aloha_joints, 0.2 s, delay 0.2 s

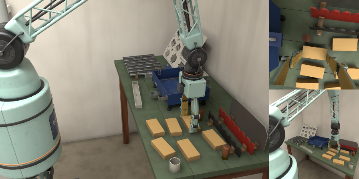R joints 0 54 111 0 14 -1, 745 -2 34, 0 0 -100, 1 -100 0, 109. Torso joints 227. Base. Camera 337 -987 795, 13 86 -49, 99 -17 -3
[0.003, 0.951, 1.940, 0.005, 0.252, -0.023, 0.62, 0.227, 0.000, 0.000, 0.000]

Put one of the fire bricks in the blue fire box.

[0.001, 0.884, 1.952, 0.004, 0.306, -0.019, 0.57, 0.227, 0.000, 0.000, 0.000]
